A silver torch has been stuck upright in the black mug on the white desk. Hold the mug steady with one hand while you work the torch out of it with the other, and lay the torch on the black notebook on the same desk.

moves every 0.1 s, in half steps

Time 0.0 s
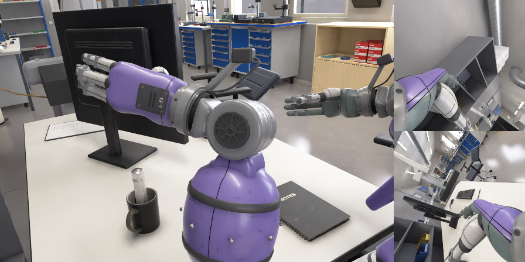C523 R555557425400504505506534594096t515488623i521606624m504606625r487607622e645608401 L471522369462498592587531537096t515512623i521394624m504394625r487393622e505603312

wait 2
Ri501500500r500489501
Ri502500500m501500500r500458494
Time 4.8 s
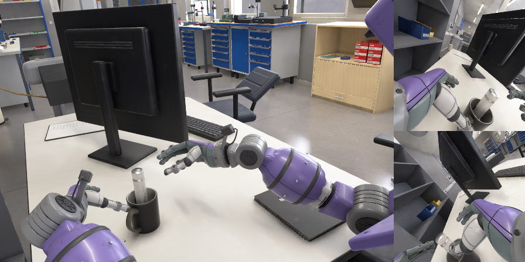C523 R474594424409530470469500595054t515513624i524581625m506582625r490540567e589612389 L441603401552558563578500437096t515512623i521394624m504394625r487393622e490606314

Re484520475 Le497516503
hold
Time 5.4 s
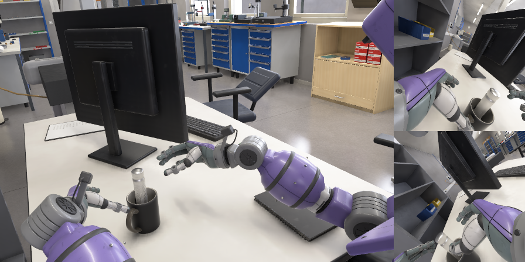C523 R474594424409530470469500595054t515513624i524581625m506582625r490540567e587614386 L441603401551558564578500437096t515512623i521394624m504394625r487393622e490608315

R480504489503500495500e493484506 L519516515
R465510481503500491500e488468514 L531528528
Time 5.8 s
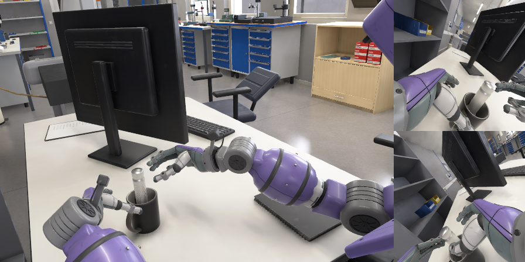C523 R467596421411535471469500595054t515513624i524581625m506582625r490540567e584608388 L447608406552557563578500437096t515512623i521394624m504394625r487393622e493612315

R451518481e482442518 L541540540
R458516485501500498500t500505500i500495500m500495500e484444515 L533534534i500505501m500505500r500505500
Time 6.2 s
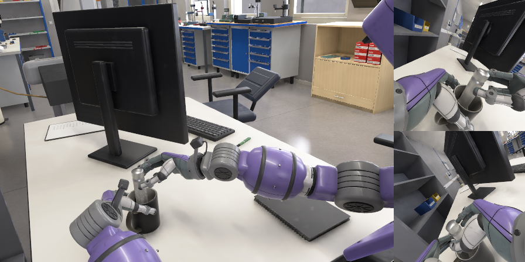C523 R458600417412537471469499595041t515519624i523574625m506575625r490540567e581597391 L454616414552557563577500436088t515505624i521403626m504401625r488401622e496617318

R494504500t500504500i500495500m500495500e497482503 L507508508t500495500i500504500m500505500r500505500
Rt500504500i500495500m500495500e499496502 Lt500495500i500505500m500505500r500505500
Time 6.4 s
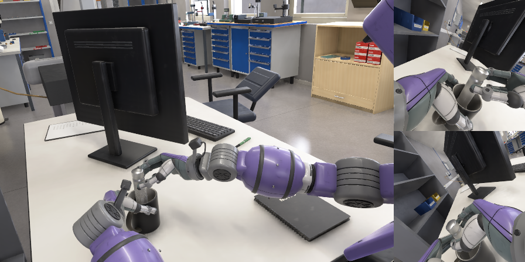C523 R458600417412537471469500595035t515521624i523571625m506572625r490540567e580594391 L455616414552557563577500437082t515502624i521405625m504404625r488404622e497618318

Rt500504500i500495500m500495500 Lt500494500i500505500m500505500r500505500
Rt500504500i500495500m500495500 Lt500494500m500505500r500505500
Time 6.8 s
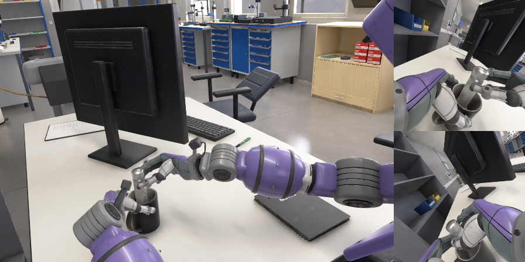C523 R458600417412537471469500595027t515524625i524566626m506567626r490540567e580594392 L455616414552557563577500437074t515497624i521407625m504410625r488410622e497618318

Rt499500500i500497500m500500499 Lm500505500r500505500
Rt500510498i499496499m500495498r500500498 Lt500494500i500504500m500501500
Rt502521494i499492497m500491496r500500497 Lt500482500i500510501m500504500
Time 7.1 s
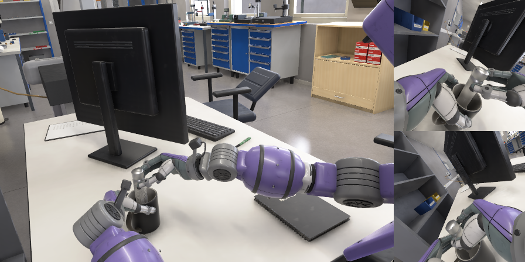C523 R458600417412537471469500595027t515524625i524565626m506567626r490540567e580594392 L455616414552557563577500437074t515497624i521406625m504411625r488413622e497618318

Rt503529490i498488496m500487495 Lt501472498i500515500m500507499
Rr500500497 Lt502470497i500516500m500508499
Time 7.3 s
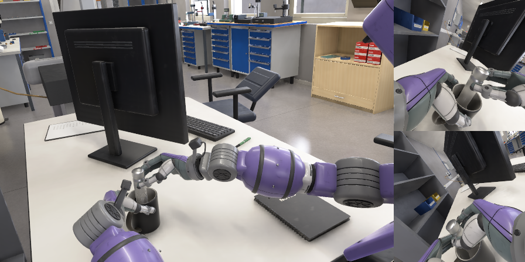C523 R458600417412537471469500595024t515526624i524565625m506566625r490540564e580594392 L455616414552557563577500437071t515495624i521408625m504410625r488414622e497618318

Ri498486496m499486495r500500497 Lt502470497i499517500m500510499r500501500
R500492500
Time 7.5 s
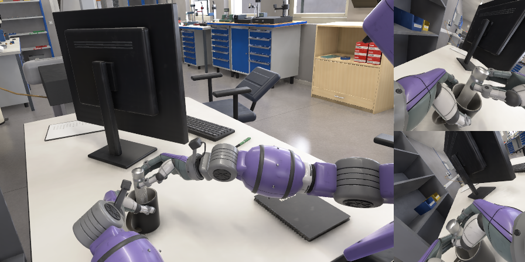C523 R458600417412537471469500595023t515527624i523565625m507566625r490540563e580594392 L455616414552557563577500436070t515494624i521408625m504410625r488414622e497618318

R500478500r500500497e501484510
R500456500e501468518
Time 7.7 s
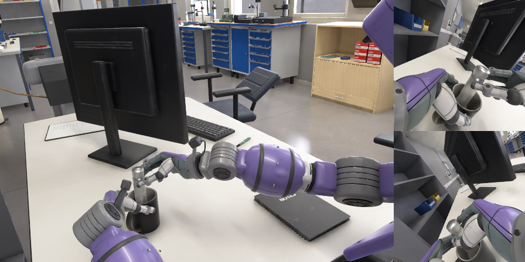C523 R458599417412537471469500595023t515527624i523565626m506566625r490540561e580593392 L455616414552557563577500436070t515494624i521408625m504411625r488414622e497618318

R500440500i498486495r500501497e502454520
R500428500e502444520
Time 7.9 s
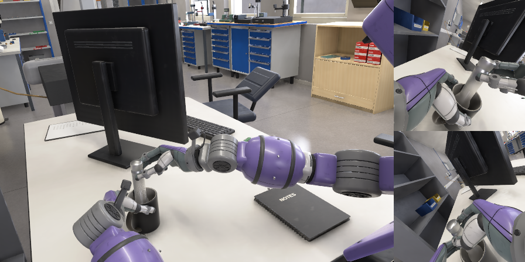C523 R458594417412537471469500595023t515527624i523565626m506566625r490540560e581589394 L455616414552557563577500436070t515494624i521408625m504411625r488414622e497618318

R502426499e499438519
R502428499i499486495r500501498e501440512
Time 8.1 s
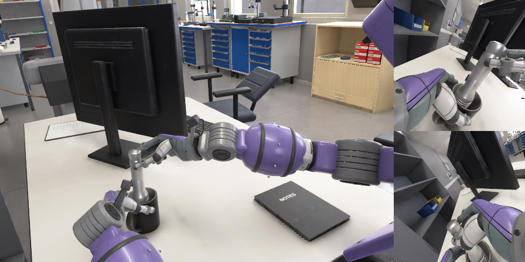C523 R458585417412537471469500595023t515527624i523564625m506565625r490541558e581582396 L455616414552557563577500437070t515494625i521408625m504411625r488414622e497618318

R502440499e500444508
R500452500e501456502
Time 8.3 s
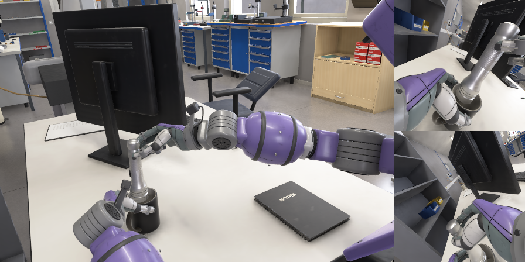C523 R458578417412537471469500595023t515527624i524564625m506565625r490542557e581576397 L455616414552557563577500437070t515494625i521408625m504411625r488414622e497618318

R501464502r500501499e500470500
R500478500e499482498
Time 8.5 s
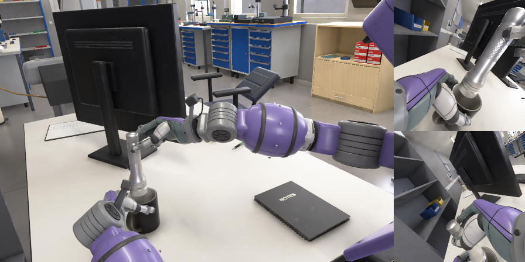C523 R458574417412537471469500595023t515527624i524564625m506565625r490542556e581573397 L455616414552557563577500437070t515494625i521408625m504411625r488414622e497618318

Re500490500
hold
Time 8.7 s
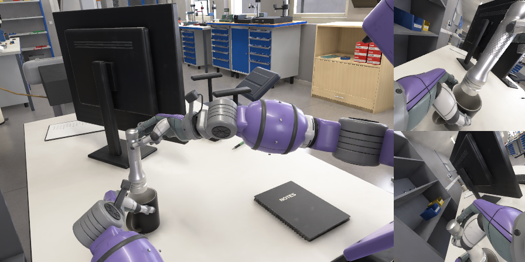C523 R458573417412537471469500595023t515527624i524564625m506565625r490543556e581572397 L455616414552557563577500437070t515494625i521408625m504411625r488414622e497618318

hold
hold
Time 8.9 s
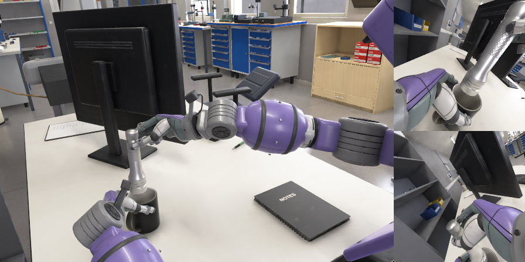C523 R458573417412537471469500595023t515527624i524564625m506565625r490543556e581572397 L455616414552557563577500437070t515494625i521408625m504411625r488414622e497618318

R521494500499502498500e521498527 Lt501484500i500510501m500505500
R544492500498504494500e541488553 Lt500498500i500501500m500501500
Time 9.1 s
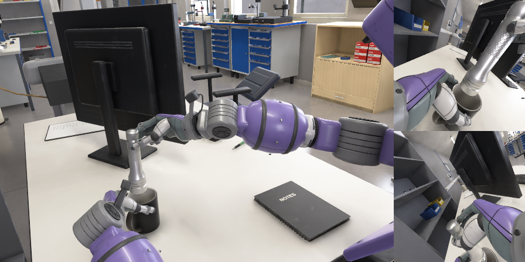C523 R458573417412538471469500595023t515527624i524564625m506565625r490543556e582572399 L455616414552557563577500436070t515494625i521408625m504411625r488414622e497618318

R573492501499504490500e566468574 Lt500501500i500499500m500499500r500499500
R593492497499504484500e581448576 Lt500501500i500498500m500498500r500498500
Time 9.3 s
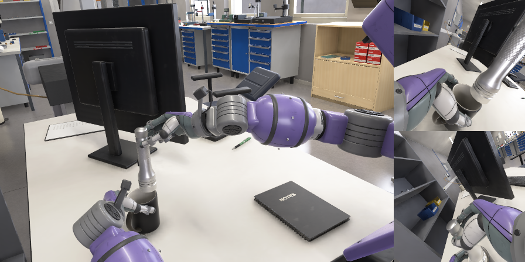C523 R464572417412539473471501596023t515527624i524564625m506565625r490543556e589569406 L455616414552557564577500437072t515496625i521407625m504410625r488415622e497618318

R608496499498506480500e591440569 Lt500501500i500498500m500498500r500497500
R613498500496508480500e585450556 Lt500502500i500498500m500497500r500496500
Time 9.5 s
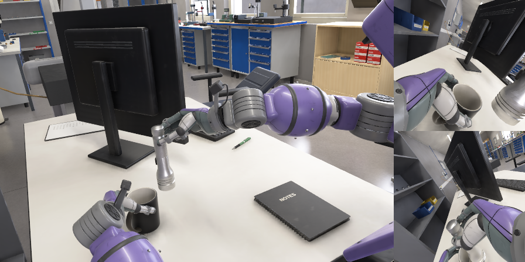C523 R477572417415546475474503596023t515527624i524564625m506565625r490543556e598563413 L455616414552557563577500436075t515497624i521405625m504408625r488413622e497618318

R613502500496508480500e583464546 Lt500509500i500493500m500493500r500488500
R611504501498506478500e578472539 Lt500510500i500494501m500491500r500487500
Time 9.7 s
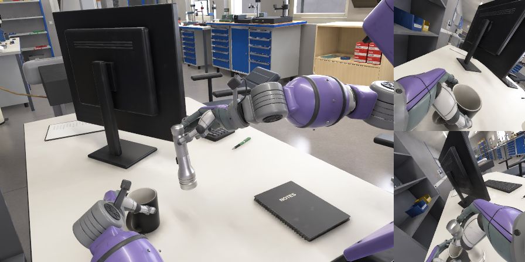C523 R489572417417551477477506597023t515527624i524564625m506565625r490543556e607560418 L455616414552557563577500436081t515500625i521403625m504406625r488409622e497618318

R611506501497506476500e576472530 Li500496500
R611512501497508476500e574474524 L499498498
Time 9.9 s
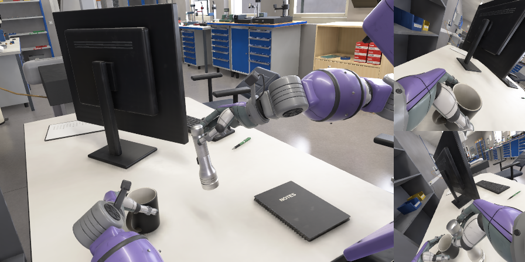C523 R500574417421557479480509598023t515527624i524564625m506565625r490543556e615557422 L455617414553557563577500436093t515507624i521399626m504400625r488400622e497618318

R611514501496508474500e575474520 L490486488
R611520502496508472500 L481478477
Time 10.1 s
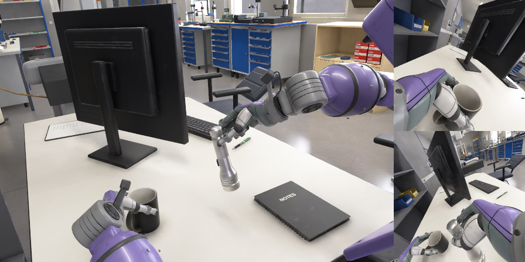C523 R512575417425563481484511598023t515527624i524564625m506565626r490543556e623555424 L454616413553557563577500436092t515508624i521402627m504399625r488399622e496617318

R607526504497510470500 L471466465
R602534505497512468500 L467460458
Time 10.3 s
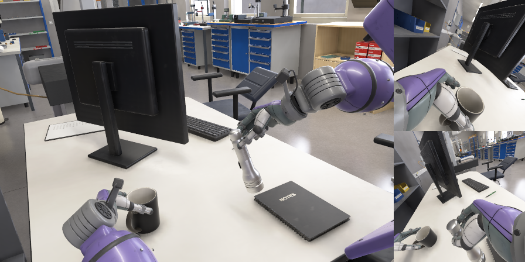C523 R523578417431570483489514598023t515527624i524564625m506566626r490543556e629553425 L451612410552557564577500437092t515508624i521403627m504399625r488399622e495615316

R594542508496512466500e545488503 L461452453
R588548507496512464500e537476497 L462444451
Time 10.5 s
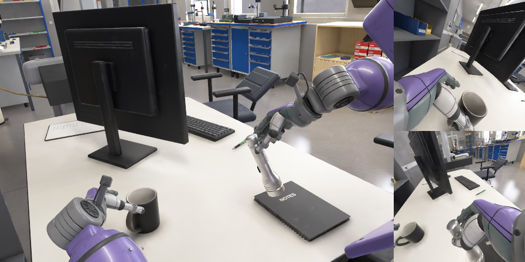C523 R533583418438577485495516599023t515527624i524564625m506566626r490543556e634552426 L448607405552557563577500436092t515508624i521403627m504399625r488399622e493612315

R574556509495514462500e517478495 L464446454
R557556510497514461500t505527491m500486494e501484496 L470452463
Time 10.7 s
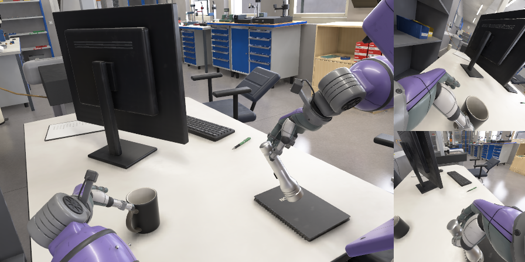C523 R542589419448584486502518598023t515527624i524564625m506566626r490543556e637550426 L444601400552557564577500437092t515508624i521403627m504399625r488399622e490608313

R543560512496514459500 L477468473
R529560512495514462500 L484476482
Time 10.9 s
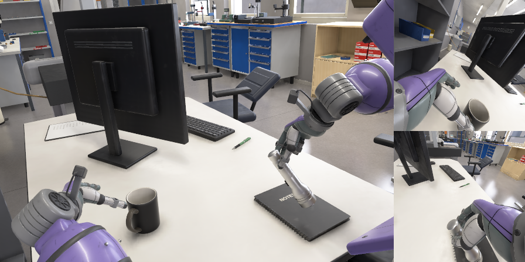C523 R547595420460591487510518598023t515527624i524564625m506565626r490543556e636549425 L441598397552557563577500436092t515508624i521403627m504399625r488399622e489605313

R517560514495514462500 L491488490
R506558515497514463500
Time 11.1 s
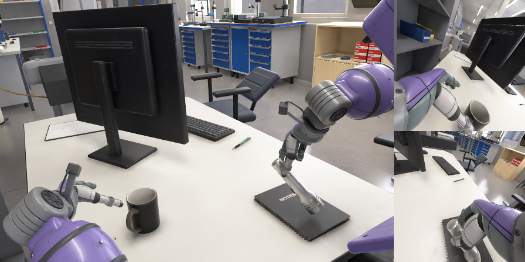C523 R550602422471595487517518597023t516526624i524564625m507565625r490543556e631551425 L440596396552557564577500437092t515508624i521403627m504399625r488399622e488604313

R500554515497514463500 L500500500
R494552514495514462500
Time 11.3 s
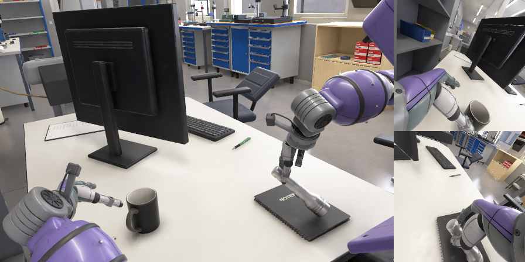C523 R550608423483598487524517596023t517526624i524564625m506564625r490543556e625552424 L440596396552557563577500437092t515508624i521403627m504399625r488399622e488604313

R490546515495514462500
R488540516497514463500
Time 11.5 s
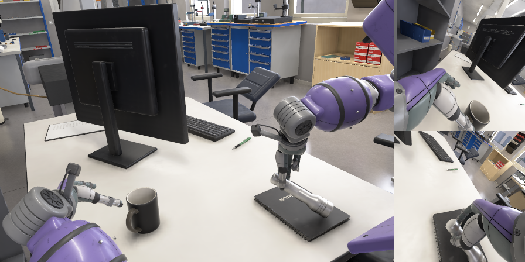C523 R550612425494599486530516594023t517526625i524564625m506564625r490543556e617554422 L440596396552557563577500437092t515507624i521403627m504399625r488399622e488604313

R490538515498514465500t501528490m499489496
R490538515498514465500
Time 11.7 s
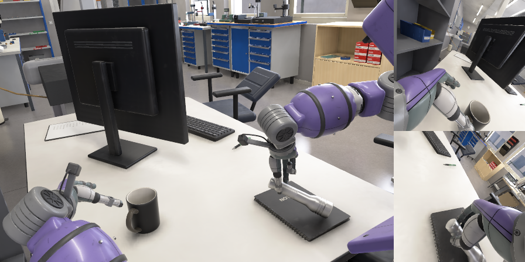C523 R549616426506599485537512592023t518526625i524564625m506564625r490543556e610557419 L440596396552557563577500437092t515507624i521403627m504399625r488399622e488604313

R492540515497514468500
R496536514497512470500e441542470
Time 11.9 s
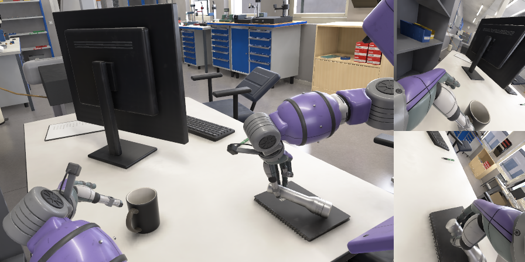C523 R549620428517597483543508590023t518526624i524564625m506564625r490543556e602560416 L440596396552557563577500437092t515507624i521403627m504399625r488399622e488604313

R500530513498510473500e452542472
R503524510500508477500t500528490
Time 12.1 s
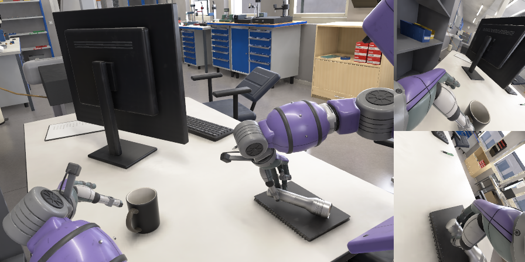C523 R549624429529593480548504588023t518526624i524565625m506564625r490543556e597565413 L440596396552557563577500437092t515507624i521403627m504399625r488399622e488604313

R502516506499506484500
R501510504499504490500
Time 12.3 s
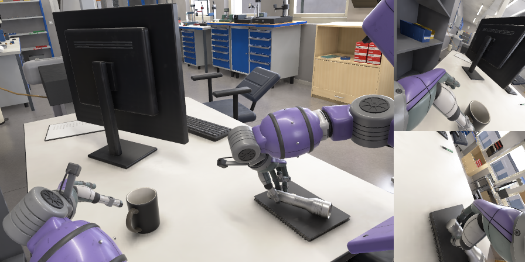C523 R549626430535591478551501586023t517526624i524565625m506564625r490543556e593567410 L440596396552557563577500437092t515507624i521403627m504399625r488399622e488604313

hold
R501502502502500499500t499527490
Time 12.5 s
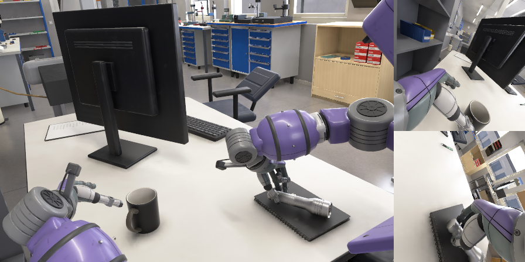C523 R549626430536590477551501586023t517526624i524565625m506564625r490543556e592568409 L440596396552557563577500437092t515507624i521402627m504399625r488399622e488604313

hold
hold
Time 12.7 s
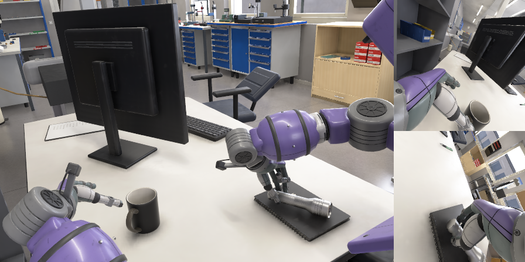C523 R550626430536590478551500586023t517526624i524564625m506564625r490543556e592568409 L440596396552557563577500437092t515507624i521402627m504399625r488399622e488604313

Rt499521494i498489497m500492497
R500498500t500507499i499496499m500497499
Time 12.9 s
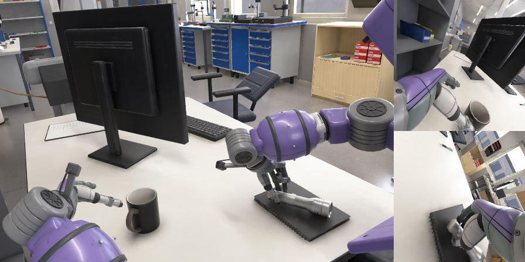C523 R550626430536591478551500586023t516526624i524565625m506564625r490543556e592568409 L440596396552557563577500437092t515507624i521402627m504399625r488399622e488604313

Rt501499500i500501500m500501500e499490498
R500498500t501499500i500501500
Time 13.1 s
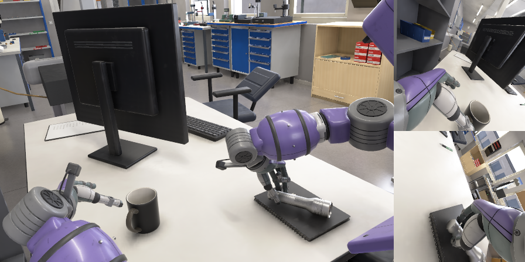C523 R550626430536591478551500586025t516525625i524565626m506565625r490543556e592568409 L440596396552557563577500437092t515507624i521402627m504399625r488399622e488604313

R500498500t500499500i500502500m500502500
R500494500t500498500i500502500m500502500
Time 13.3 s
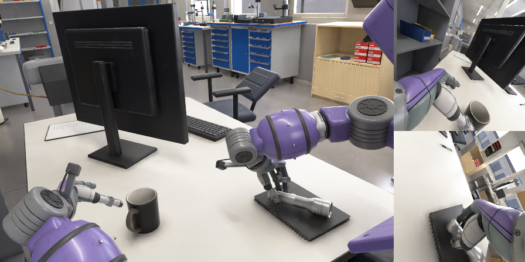C523 R550626430536591478551500586028t517524625i524567626m506566625r490543556e592567409 L440596396552557563577500437092t515507624i521402627m504399625r488399622e488604313

R500476500t500495500i500506500m500505500r500499502
R498456499t499491499i500511499m500511500r500499505e500460492
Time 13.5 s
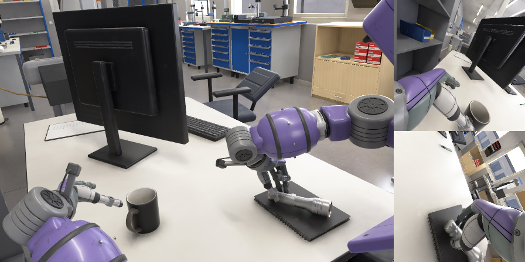C523 R550624430536591478551500586031t517522625i524569626m506568625r490543556e592566409 L440596396552557563577500437092t515507624i521402627m504399625r488399622e488604313

R488432495500496506500t499487500i500515500m500515500r500499505
R476414490502494514500t499485500i500517500m500518500r500499506
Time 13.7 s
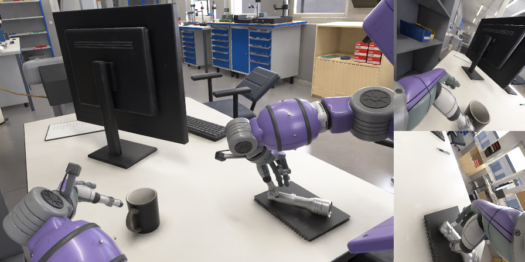C523 R548618430535591479550501586047t516516624i524578625m506577625r490542560e592560408 L440596396552557563577500437092t515507624i521402627m504399625r488399622e488604313

R466418485502492520500t499485500i500516500m500517500r500499505
R462430484502492522500r500499504
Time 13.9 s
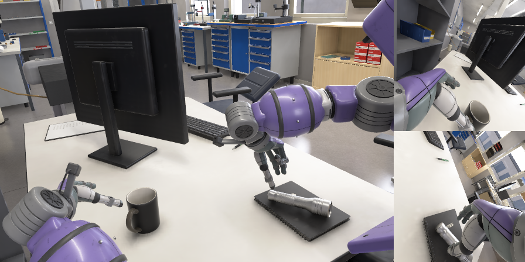C523 R546611429531593480549503587062t516508625i524586626m506585625r490541562e593555408 L440596396552557563577500437092t515507624i521402627m504399625r488399622e488604313

R466450485501492518500r500499503 Li500497499
R474464489500494515500i500501500
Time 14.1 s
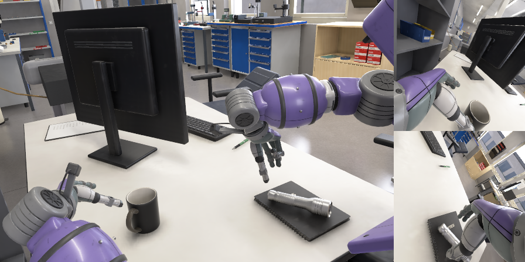C523 R541603427523596482545506589077t515501624i524593625m506593625r490540565e594552407 L440596396552557563577500437092t515507624i521402627m504399625r488399622e488604313

R486482494500496508500r500500501
R496494499
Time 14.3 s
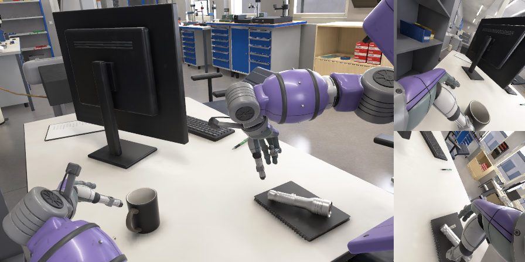C523 R539601426520596482543508590078t515500624i524593625m506594625r490540566e594551406 L440596396552557563577500437092t515507624i521402627m504399625r488399622e488604313

hold
hold
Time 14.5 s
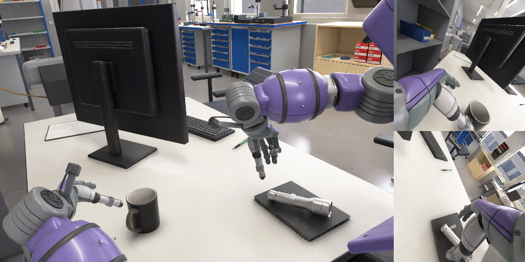C523 R539601426520596483543507590078t515500624i524593625m506594625r490540566e594550406 L440596396552557563577500437092t515507624i521402627m504399625r488399622e488604313

hold
hold
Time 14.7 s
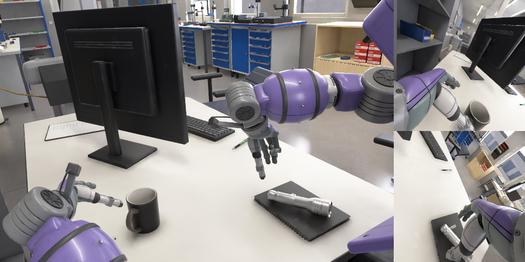C523 R539601426520596483543507590078t515500624i524593625m506594625r490540566e594550406 L440596396552557563577500437092t515507624i521402627m504399625r488399622e488604313

hold
hold
